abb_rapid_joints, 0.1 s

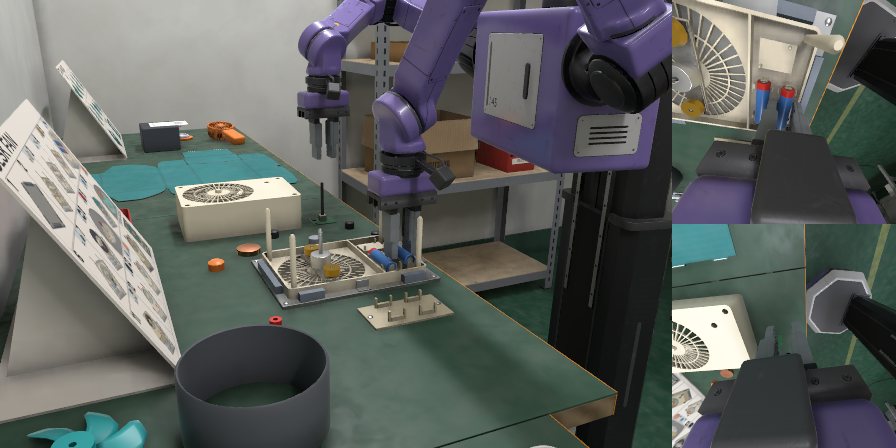R joints 130 51 49 121 82 85 -71, 428 -199 917, 0 0 -100, -97 -26 0, 22. L joints 144 14 24 131 -46 -35 -5, 364 150 835, 0 0 -100, -98 -21 0, 21. Torso joints 693. Base. Camera 606 964 1163, -16 -93 -32, -98 17 -1
T_ROB_R: MoveAbsJ [129.8,50.9,49.5,120.9,82.5,85.5,-71.2], vmax, fine, tool0;
T_ROB_R: g_MoveTo 22.0;
T_ROB_L: MoveAbsJ [144.0,14.2,23.8,131.0,-46.0,-35.3,-5.5], vmax, fine, tool0;
T_ROB_L: g_MoveTo 21.2;
Set_torso [693.2];
Set_base [0.0,0.0,0.0];

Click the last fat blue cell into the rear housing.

T_ROB_L: MoveAbsJ [144.9,14.9,24.1,131.2,-45.0,-36.5,-5.8], vmax, fine, tool0;
T_ROB_L: g_MoveTo 31.2;
